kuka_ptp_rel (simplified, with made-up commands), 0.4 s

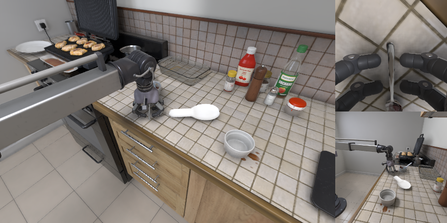R joints -1 259 271 6 -84 -136, 1082 44 5, 10 10 -99, -72 69 0, 20, tips 18 -18 131, 18 17 130, -18 18 130, -18 -18 131. Torso joints 833. Camera 762 -383 476, 54 53 -66, 69 -72 -2

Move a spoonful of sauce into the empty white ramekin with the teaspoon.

GRIP(19.7)
SET_torso({t1 -5.9})
